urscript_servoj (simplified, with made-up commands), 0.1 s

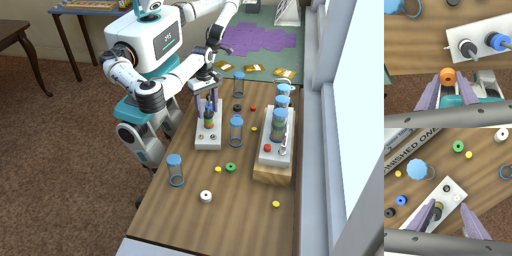R joints 94 34 -91 121 -89 91 -58, 366 -105 174, 5 -3 -100, -57 -82 -1, 64. L joints 100 52 -105 139 -76 78 -81, 223 163 146, -26 -7 -96, 27 -96 -1, 40. Torso joints 350. Base. Camera 795 -985 946, -38 65 -66, 89 45 -7
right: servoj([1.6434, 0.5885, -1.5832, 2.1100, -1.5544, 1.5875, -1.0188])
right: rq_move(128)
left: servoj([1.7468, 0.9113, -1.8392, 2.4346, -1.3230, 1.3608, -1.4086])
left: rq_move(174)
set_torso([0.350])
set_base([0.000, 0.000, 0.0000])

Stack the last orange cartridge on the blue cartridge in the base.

right: servoj([1.6099, 0.7406, -1.5928, 2.0867, -1.5699, 1.5697, -1.1928])
left: servoj([1.7732, 0.7746, -1.7620, 2.3691, -1.2313, 1.3639, -1.3378])
left: rq_move(194)
set_base([0.000, 0.000, -0.0001])
